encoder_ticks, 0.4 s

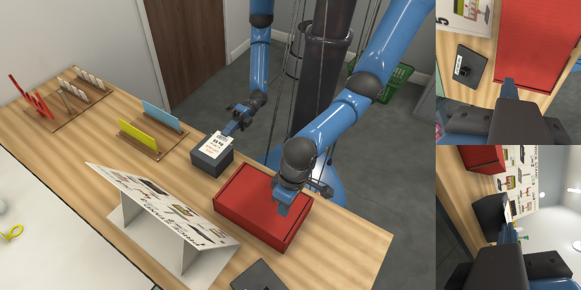R joints -16 -36 87 -132 -45 55, 332 -267 77, 96 -28 -7, 7 -2 100, 1. L joints -21 31 70 -1 -92 -84, 610 12 145, 14 -4 -99, -95 26 -14, 0. Torso joints 775. Base. Camera 1035 42 905, -59 -29 -76, -37 93 -7
1868,1639,3035,547,1531,2672,1,1804,2398,2840,2037,999,1094,0,775,0,0,2048

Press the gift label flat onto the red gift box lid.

1871,1627,3064,564,1551,2652,0,1804,2398,2839,2037,999,1094,0,775,0,0,2048
